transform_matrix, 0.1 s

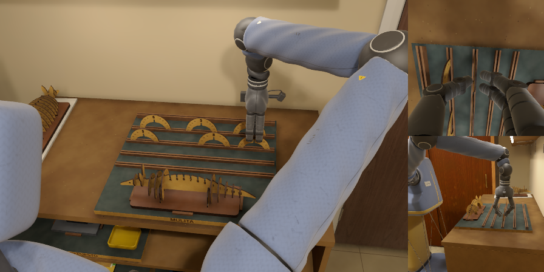R 822 -301 92, -7 -1 -100, -100 1 7, 14, tips 0 -19 176, 15 17 178, -15 18 178. Base. Camera -147 -307 905, 75 14 -65, 15 -99 -4
matrix: -0.011 -0.998 -0.070 0.822 -1.000 0.011 -0.005 -0.301 0.006 0.069 -0.998 0.092; gripper: 0.014; thumb: 0.000 -0.019 0.176; index: 0.015 0.017 0.178; middle: -0.015 0.018 0.178
base: 0.000 0.000 0.000

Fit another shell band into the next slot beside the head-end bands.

matrix: -0.009 -0.998 -0.065 0.822 -1.000 0.009 -0.006 -0.301 0.007 0.065 -0.998 0.086; thumb: 0.000 -0.019 0.177; index: 0.015 0.018 0.178
